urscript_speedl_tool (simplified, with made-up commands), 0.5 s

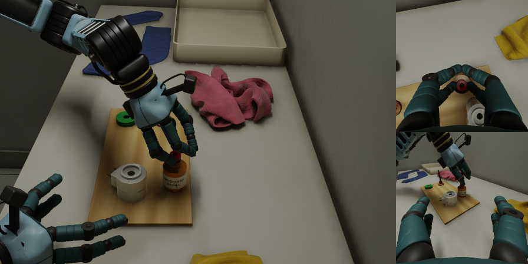R -143 475 454, 58 20 79, 81 0 -59, 112, tips 19 -66 131, 19 66 131, -19 66 131, -19 -66 131. L -6 491 621, 50 86 -11, -21 1 -98, 0, tips 19 6 130, 19 -7 131, -19 -16 131, -19 16 131. Camera 587, 3 59 81, 100 -4 0

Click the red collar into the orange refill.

right: speedl(in_tool([0.000, 0.000, 0.000, 0.00, 0.00, 0.00]), a=5)
right: rq_move(0)
right: set_thumb([0.000, 0.000, 0.000])
right: set_index([0.000, 0.000, 0.000])
right: set_middle([0.000, 0.000, 0.000])
right: set_ring([0.000, 0.000, 0.000])
left: speedl(in_tool([0.002, 0.000, -0.001, 0.00, 0.00, 0.00]), a=5)
left: rq_move(244)
left: set_thumb([0.000, 0.018, 0.002])
left: set_index([0.000, -0.018, 0.002])
left: set_middle([0.000, -0.006, 0.000])
left: set_ring([0.000, 0.006, 0.000])
